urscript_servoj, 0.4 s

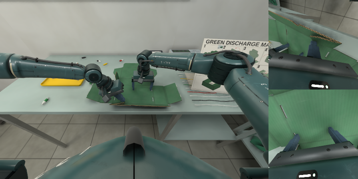R joints 89 15 -101 72 -87 79 -122, 533 -51 15, 1 0 -100, 1 100 0, 100. L joints 102 40 -117 113 99 -42 67, 423 63 39, 8 -46 -88, 1 89 -46, 0. Torso joints 360. Base. Head 0 46. Camera 108 0 439, 70 0 -72, 0 -100 0
servoj([1.5612, 0.2536, -1.7665, 1.2547, -1.5253, 1.3743, -2.1335]) # right
rq_move(23) # right
servoj([1.7815, 0.7056, -2.0356, 1.9723, 1.7198, -0.7320, 1.1630]) # left
rq_move(255) # left
set_torso([0.360])
set_base([0.000, 0.000, 0.0000])
set_head([-0.0014, 0.8010])

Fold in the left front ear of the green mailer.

servoj([1.5444, 0.2531, -1.7764, 1.2493, -1.5313, 1.3630, -2.1476]) # right
rq_move(22) # right
servoj([1.8474, 0.7895, -2.0429, 1.9301, 1.7829, -0.8627, 1.0289]) # left
rq_move(254) # left
